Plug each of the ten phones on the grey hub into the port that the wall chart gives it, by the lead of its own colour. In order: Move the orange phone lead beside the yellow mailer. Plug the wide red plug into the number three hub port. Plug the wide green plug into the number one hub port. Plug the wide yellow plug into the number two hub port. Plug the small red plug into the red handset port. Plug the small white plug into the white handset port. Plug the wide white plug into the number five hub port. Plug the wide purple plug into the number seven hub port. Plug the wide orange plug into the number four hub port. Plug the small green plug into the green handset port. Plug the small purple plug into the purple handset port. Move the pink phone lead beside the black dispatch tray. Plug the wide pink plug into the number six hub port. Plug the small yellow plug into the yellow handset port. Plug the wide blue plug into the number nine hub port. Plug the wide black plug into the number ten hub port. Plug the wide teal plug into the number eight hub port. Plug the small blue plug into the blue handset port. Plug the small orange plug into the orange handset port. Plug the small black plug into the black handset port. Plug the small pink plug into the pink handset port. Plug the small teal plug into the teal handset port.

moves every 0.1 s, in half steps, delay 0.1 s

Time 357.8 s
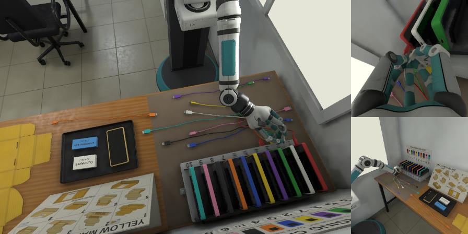C567 R601669305581522446486597519003t500486645i533489646m509506647r498503649l493495648e537591416

hold
R500498498500500492500
R499500496501498485500
R499502496500498484500
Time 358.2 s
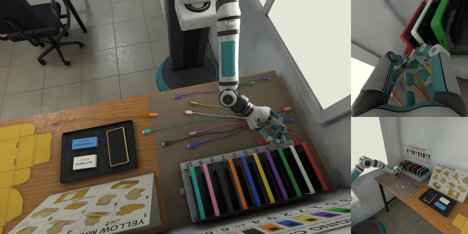C567 R601670304582518446491598519003t500486645i533489646m509506648r498503649l492495648e537593415

R497500497498500484500
R498500499498500484500
R500500498500498484500
R499500496500498484500
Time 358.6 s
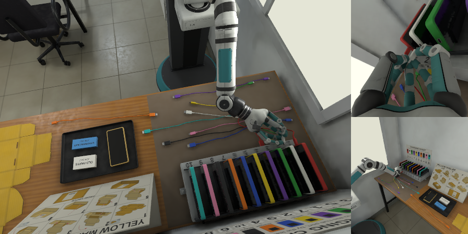C567 R601670303584509447501598518003t500486645i533489646m509506648r498503649l492495648e537596413

R499500496500500484500
R500500498498500484500
R501500498498498482500
R499500496500498484500
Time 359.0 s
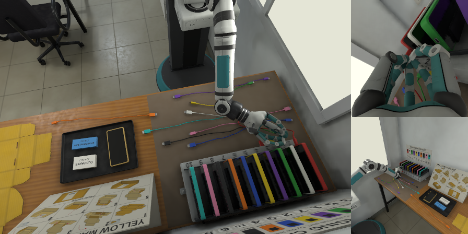C567 R601670302585497448514597518003t500486645i533489646m509506648r498503649l492495648e537603410

R499498496501500485500
R500498498500500490500
R500498498
R499498496
